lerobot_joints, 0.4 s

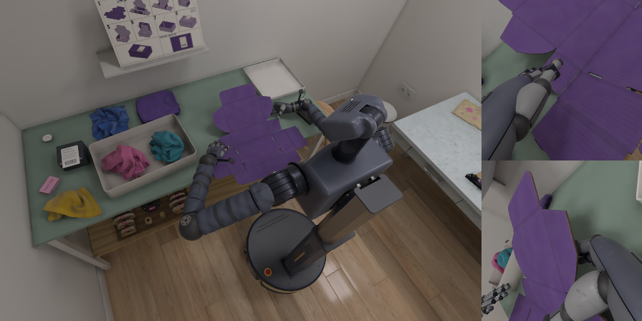R joints 29 18 -10 60 100 -71 12, 594 -117 885, -28 96 -4, 93 26 -25, 96, tips 15 -12 123, 21 106 124, 4 106 125, -13 107 122, -28 104 102. L joints 15 70 -37 116 68 -37 7, 453 258 848, 0 -20 -98, -86 50 -10, 28, tips 56 -104 74, 26 -140 101, 4 -154 102, -18 -145 97, -40 -123 85. Torso joints 704. Base. Camera -191 564 2001, 44 -29 -85, -47 -88 6
{"right_j1.pos": 28.7, "right_j2.pos": 17.7, "right_j3.pos": -9.7, "right_j4.pos": 60.1, "right_j5.pos": 99.9, "right_j6.pos": -70.7, "right_j7.pos": 11.6, "right_grip.pos": 100, "right_thumb_x.pos": 15.0, "right_thumb_y.pos": -12.3, "right_thumb_z.pos": 123.0, "right_index_x.pos": 20.8, "right_index_y.pos": 106.3, "right_index_z.pos": 124.0, "right_middle_x.pos": 3.9, "right_middle_y.pos": 106.5, "right_middle_z.pos": 125.4, "right_ring_x.pos": -12.5, "right_ring_y.pos": 106.7, "right_ring_z.pos": 121.6, "right_little_x.pos": -28.1, "right_little_y.pos": 104.4, "right_little_z.pos": 102.2, "left_j1.pos": 14.6, "left_j2.pos": 69.7, "left_j3.pos": -37.1, "left_j4.pos": 115.6, "left_j5.pos": 67.9, "left_j6.pos": -36.7, "left_j7.pos": 7.0, "left_grip.pos": 29, "left_thumb_x.pos": 55.9, "left_thumb_y.pos": -103.8, "left_thumb_z.pos": 74.5, "left_index_x.pos": 26.1, "left_index_y.pos": -140.2, "left_index_z.pos": 101.1, "left_middle_x.pos": 4.1, "left_middle_y.pos": -153.6, "left_middle_z.pos": 101.6, "left_ring_x.pos": -17.7, "left_ring_y.pos": -144.6, "left_ring_z.pos": 97.3, "left_little_x.pos": -39.9, "left_little_y.pos": -123.4, "left_little_z.pos": 85.0, "t1.pos": 704.2, "forward.pos": 0.0, "left.pos": 0.0, "turn_left.pos": 0.0}

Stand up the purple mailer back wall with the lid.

{"right_j1.pos": 28.7, "right_j2.pos": 17.7, "right_j3.pos": -9.6, "right_j4.pos": 60.2, "right_j5.pos": 100.0, "right_j6.pos": -70.7, "right_j7.pos": 11.6, "right_grip.pos": 100, "right_thumb_x.pos": 14.9, "right_thumb_y.pos": -12.0, "right_thumb_z.pos": 123.1, "right_index_x.pos": 20.7, "right_index_y.pos": 106.2, "right_index_z.pos": 124.0, "right_middle_x.pos": 3.7, "right_middle_y.pos": 106.2, "right_middle_z.pos": 125.3, "right_ring_x.pos": -12.6, "right_ring_y.pos": 106.7, "right_ring_z.pos": 121.6, "right_little_x.pos": -28.1, "right_little_y.pos": 104.3, "right_little_z.pos": 102.2, "left_j1.pos": 20.9, "left_j2.pos": 66.9, "left_j3.pos": -37.7, "left_j4.pos": 109.4, "left_j5.pos": 78.8, "left_j6.pos": -43.5, "left_j7.pos": -1.7, "left_grip.pos": 29, "left_thumb_x.pos": 55.9, "left_thumb_y.pos": -103.9, "left_thumb_z.pos": 74.5, "left_index_x.pos": 27.0, "left_index_y.pos": -142.7, "left_index_z.pos": 97.9, "left_middle_x.pos": 4.0, "left_middle_y.pos": -153.6, "left_middle_z.pos": 101.6, "left_ring_x.pos": -17.7, "left_ring_y.pos": -144.7, "left_ring_z.pos": 97.1, "left_little_x.pos": -40.1, "left_little_y.pos": -122.8, "left_little_z.pos": 85.7, "t1.pos": 704.2, "forward.pos": 0.0, "left.pos": 0.0, "turn_left.pos": 0.0}
